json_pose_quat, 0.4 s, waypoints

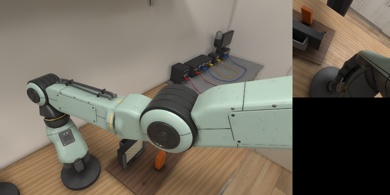R 742 105 109, 37 -12 -92, -88 28 -39, 25, tips 19 31 148, 31 74 150, 8 76 150, -13 48 80. Base. Camera 336 297 641, 45 -67 -59, -82 -58 3
{"arm": {"position": [0.742, 0.105, 0.109], "rotation": [0.117, -0.578, 0.791, -0.160], "gripper": 0.025, "thumb": [0.019, 0.031, 0.148], "index": [0.031, 0.074, 0.150], "middle": [0.008, 0.076, 0.150], "ring": [-0.013, 0.048, 0.080]}, "base": [0.000, 0.000, 0.000]}

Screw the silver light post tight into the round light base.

{"arm": {"position": [0.743, 0.107, 0.109], "rotation": [0.062, -0.296, 0.934, -0.191], "gripper": 0.008, "thumb": [0.021, 0.056, 0.142], "index": [0.029, 0.062, 0.146], "middle": [0.008, 0.064, 0.145], "ring": [-0.013, 0.048, 0.074]}}
